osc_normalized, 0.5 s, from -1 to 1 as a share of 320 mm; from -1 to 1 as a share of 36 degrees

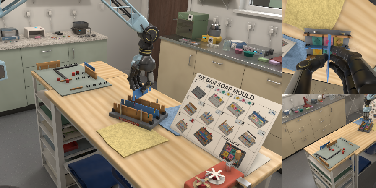R 611 -533 166, -1 7 -100, -3 100 7, 0, tips 0 -13 175, 30 10 178, 0 9 178, -30 10 178. Camera -442 -1201 681, 77 49 -40, 55 -83 5

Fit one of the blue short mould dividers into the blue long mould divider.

[-0.025, -0.063, -0.042, -0.005, -0.001, -0.010, 1.00, 0.000, 0.000, 0.000, 0.000, 0.000, 0.000, 0.000, 0.000, 0.000, 0.000, 0.000, 0.000]
